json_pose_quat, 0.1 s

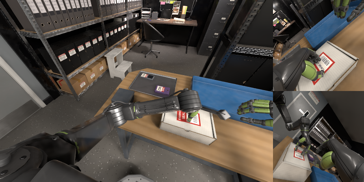R 477 -302 182, 22 70 -67, 16 66 74, 22, tips 15 28 124, 21 65 125, 4 65 125, -12 66 121, -27 68 109. L 470 -129 95, -1 -13 -99, -96 27 -3, 35, tips 15 -22 124, 22 -71 126, 4 -72 126, -12 -72 121, -27 -75 109. Base. Head 20 43. Camera 99 25 547, 69 25 -68, 34 -94 0
{"right": {"position": [0.477, -0.302, 0.182], "rotation": [0.071, 0.119, 0.907, 0.397], "gripper": 0.022, "thumb": [0.015, 0.028, 0.124], "index": [0.021, 0.065, 0.125], "middle": [0.004, 0.065, 0.125], "ring": [-0.012, 0.066, 0.121], "little": [-0.027, 0.068, 0.109]}, "left": {"position": [0.470, -0.129, 0.095], "rotation": [0.045, 0.602, -0.796, 0.050], "gripper": 0.035, "thumb": [0.015, -0.022, 0.124], "index": [0.022, -0.071, 0.126], "middle": [0.004, -0.072, 0.126], "ring": [-0.012, -0.072, 0.121], "little": [-0.027, -0.075, 0.109]}, "base": [0.000, 0.000, 0.000], "head": [0.351, 0.751]}

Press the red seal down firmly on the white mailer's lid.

{"right": {"position": [0.477, -0.302, 0.181], "rotation": [0.070, 0.117, 0.907, 0.399], "thumb": [0.016, 0.028, 0.124]}, "left": {"position": [0.470, -0.128, 0.087], "rotation": [0.045, 0.602, -0.795, 0.051], "thumb": [0.015, -0.022, 0.125], "little": [-0.027, -0.076, 0.110]}, "head": [0.349, 0.751]}
